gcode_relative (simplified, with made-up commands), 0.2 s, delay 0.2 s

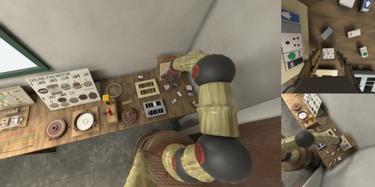R 566 155 50, -1 -1 -100, -78 -63 1, 61. Camera 36 215 915, 39 15 -91, 35 -94 0

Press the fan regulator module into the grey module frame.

G91 G1 X-0.4 Y-0.9 Z-1.1 A0.0 B0.0 C0.0 S34.0
